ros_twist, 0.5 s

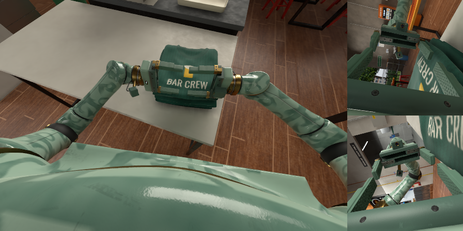R 430 -16 158, -2 100 -8, 1 -8 -100, 110. L 432 35 156, 2 -100 -7, 0 7 -100, 110. Base. Head 8 66. Camera 151 8 486, 40 6 -91, 14 -99 0

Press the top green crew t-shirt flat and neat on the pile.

right_twist: {linear: {x: 0.006, y: -0.077, z: 0.021}, angular: {x: 0.04, y: 0.01, z: -0.01}}
right_gripper: {position: 0.110}
left_twist: {linear: {x: 0.002, y: 0.078, z: 0.020}, angular: {x: -0.04, y: -0.01, z: -0.01}}
left_gripper: {position: 0.110}
cmd_vel: {linear: {x: 0.000, y: 0.000}, angular: {z: 0.000}}
head: {pan: 0.00, tilt: 0.00}
